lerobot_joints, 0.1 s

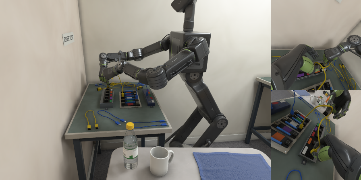R joints 62 27 -50 48 91 -87 -76, 569 -201 89, -8 -1 -100, 2 100 -1, 0, tips 14 37 124, 19 58 126, 7 45 63, -10 43 56, -21 42 51. L joints 65 30 -77 97 -136 33 -82, 544 -71 202, -4 -83 -55, -100 2 4, 27, tips 15 -26 124, 24 -68 125, 7 -68 125, -10 -40 66, -21 -39 60. Torso joints 456. Base. Camera 500 1186 553, -10 -93 -35, -99 11 -1
{"right_j1.pos": 62.5, "right_j2.pos": 26.7, "right_j3.pos": -50.4, "right_j4.pos": 47.6, "right_j5.pos": 90.9, "right_j6.pos": -86.6, "right_j7.pos": -76.4, "right_grip.pos": 0, "right_thumb_x.pos": 14.4, "right_thumb_y.pos": 37.4, "right_thumb_z.pos": 123.8, "right_index_x.pos": 19.4, "right_index_y.pos": 57.8, "right_index_z.pos": 126.0, "right_middle_x.pos": 6.8, "right_middle_y.pos": 44.6, "right_middle_z.pos": 62.8, "right_ring_x.pos": -9.7, "right_ring_y.pos": 42.8, "right_ring_z.pos": 56.1, "right_little_x.pos": -21.5, "right_little_y.pos": 41.9, "right_little_z.pos": 50.5, "left_j1.pos": 65.0, "left_j2.pos": 29.5, "left_j3.pos": -77.1, "left_j4.pos": 97.1, "left_j5.pos": -136.0, "left_j6.pos": 33.4, "left_j7.pos": -81.8, "left_grip.pos": 29, "left_thumb_x.pos": 15.0, "left_thumb_y.pos": -25.6, "left_thumb_z.pos": 124.4, "left_index_x.pos": 24.1, "left_index_y.pos": -68.2, "left_index_z.pos": 125.3, "left_middle_x.pos": 6.5, "left_middle_y.pos": -68.0, "left_middle_z.pos": 125.0, "left_ring_x.pos": -10.0, "left_ring_y.pos": -40.2, "left_ring_z.pos": 66.2, "left_little_x.pos": -21.3, "left_little_y.pos": -39.0, "left_little_z.pos": 59.6, "t1.pos": 455.6, "forward.pos": 0.0, "left.pos": 0.0, "turn_left.pos": 0.0}

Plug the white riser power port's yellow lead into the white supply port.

{"right_j1.pos": 62.4, "right_j2.pos": 26.6, "right_j3.pos": -50.4, "right_j4.pos": 47.5, "right_j5.pos": 90.8, "right_j6.pos": -86.5, "right_j7.pos": -76.5, "right_grip.pos": 0, "right_thumb_x.pos": 20.2, "right_thumb_y.pos": 55.5, "right_thumb_z.pos": 116.7, "right_index_x.pos": 19.8, "right_index_y.pos": 36.6, "right_index_z.pos": 117.1, "right_middle_x.pos": 6.7, "right_middle_y.pos": 44.7, "right_middle_z.pos": 62.8, "right_ring_x.pos": -9.9, "right_ring_y.pos": 42.1, "right_ring_z.pos": 55.9, "right_little_x.pos": -21.1, "right_little_y.pos": 42.0, "right_little_z.pos": 50.3, "left_j1.pos": 65.0, "left_j2.pos": 29.5, "left_j3.pos": -77.1, "left_j4.pos": 97.1, "left_j5.pos": -135.9, "left_j6.pos": 33.4, "left_j7.pos": -81.8, "left_grip.pos": 29, "left_thumb_x.pos": 14.9, "left_thumb_y.pos": -25.8, "left_thumb_z.pos": 124.4, "left_index_x.pos": 24.1, "left_index_y.pos": -68.2, "left_index_z.pos": 125.3, "left_middle_x.pos": 6.5, "left_middle_y.pos": -68.8, "left_middle_z.pos": 125.1, "left_ring_x.pos": -10.0, "left_ring_y.pos": -40.2, "left_ring_z.pos": 66.3, "left_little_x.pos": -21.0, "left_little_y.pos": -39.0, "left_little_z.pos": 58.9, "t1.pos": 455.5, "forward.pos": -0.1, "left.pos": 0.0, "turn_left.pos": 0.0}
